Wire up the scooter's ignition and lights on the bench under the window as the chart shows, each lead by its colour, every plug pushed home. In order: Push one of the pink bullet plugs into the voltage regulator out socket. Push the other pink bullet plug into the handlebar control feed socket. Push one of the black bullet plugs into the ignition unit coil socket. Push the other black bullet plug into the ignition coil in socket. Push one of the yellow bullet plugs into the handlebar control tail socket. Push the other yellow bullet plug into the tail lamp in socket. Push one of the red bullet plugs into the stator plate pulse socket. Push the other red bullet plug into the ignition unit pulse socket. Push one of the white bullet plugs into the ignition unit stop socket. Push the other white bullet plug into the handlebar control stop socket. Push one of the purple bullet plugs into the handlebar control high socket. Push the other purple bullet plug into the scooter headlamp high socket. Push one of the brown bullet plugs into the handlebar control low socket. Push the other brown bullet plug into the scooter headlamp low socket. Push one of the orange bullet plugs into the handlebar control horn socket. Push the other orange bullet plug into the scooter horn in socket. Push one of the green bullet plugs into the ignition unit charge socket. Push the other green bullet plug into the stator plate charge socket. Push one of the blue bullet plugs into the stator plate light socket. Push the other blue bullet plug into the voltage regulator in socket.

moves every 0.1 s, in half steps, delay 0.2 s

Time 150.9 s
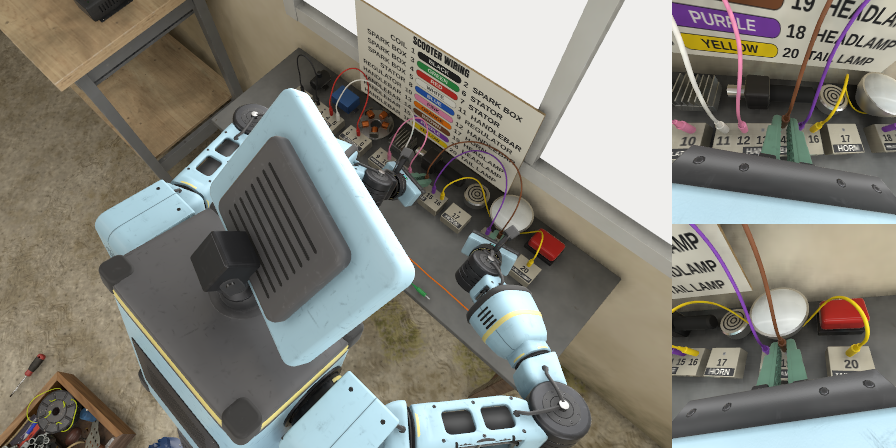C565 R575778367542564564583500444010e569720260 L536779406564565541554500416010e433728417

R501502502 L500502500
R499504503 L500504500
R499506503
R499506503 L500504500
R499508503 L499506498
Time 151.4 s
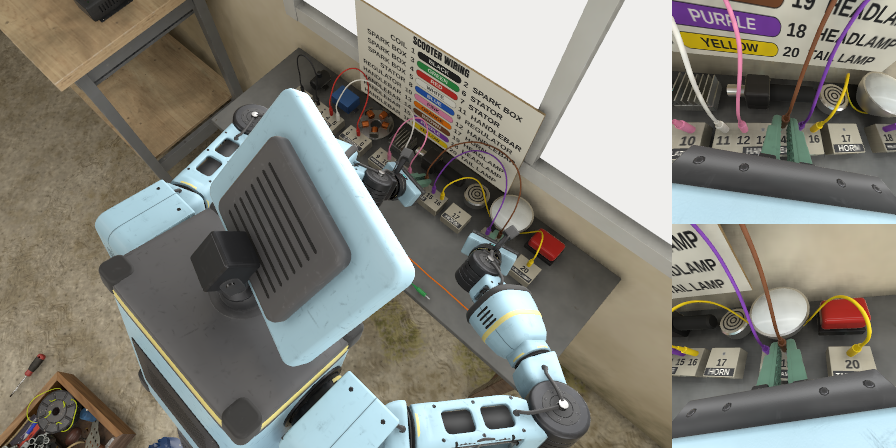C565 R575779367543564564583500444010e569721260 L536780407564565541554500416010e433728417

R499510503 L499510498
R500510500 L500510500
R500510500 L501510502
R500510500 L500510500
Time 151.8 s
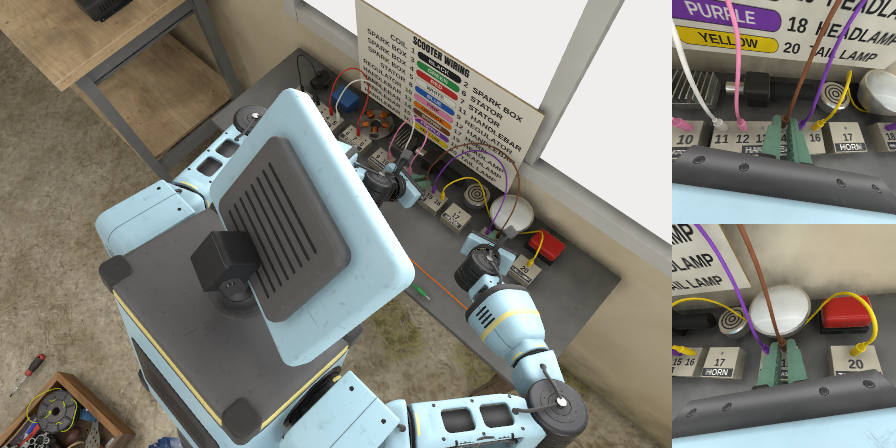C565 R575781368542564564583500444010e568722261 L536782406564565541554500416010e433729417

R500510500 L499510498
R500510500 L500510500
R500512500 L499512498500500500500
R500514500e500502504 L499512498
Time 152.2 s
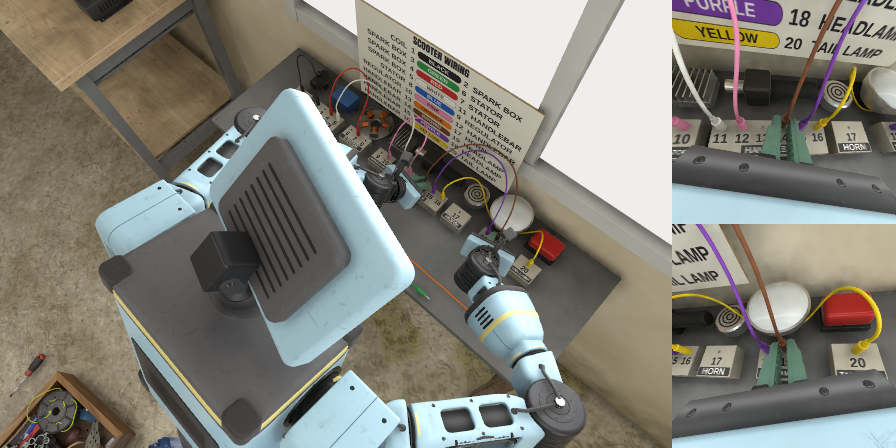C565 R575783367543564564583500444010e568723261 L536783407564564542555500416010e433730417

R500516500500500500500e500502504 L500514500
R500514500 L500514500
R500518500 L500516500
R500522500 L500518500
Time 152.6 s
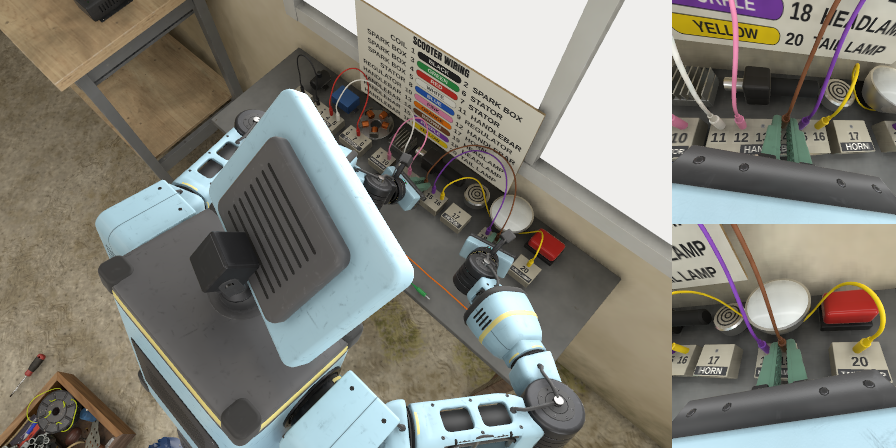C565 R575784367543563564583500444010e568724262 L536784406565563542555500416010e433731416

R500522500 L500522500
R500516500
hold
hold
